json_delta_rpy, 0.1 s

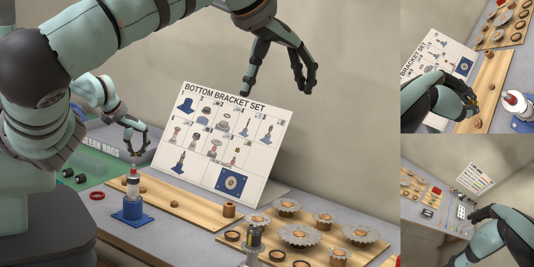R 330 -430 588, 0 0 -100, 100 0 0, 81, tips 13 -10 103, 18 89 104, 3 90 105. L 390 357 174, 1 1 -100, -100 5 -1, 7, tips 13 -30 104, 20 -49 105, 5 -51 106. Base. Camera -165 -1240 858, 40 85 -35, 91 -41 5

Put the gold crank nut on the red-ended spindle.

{"left": {"position": {"x": -6.6, "y": -12.8, "z": 2.2}, "rotation": {"roll": 0.2, "pitch": 0.1, "yaw": -1.7}, "grip": 0.00}}
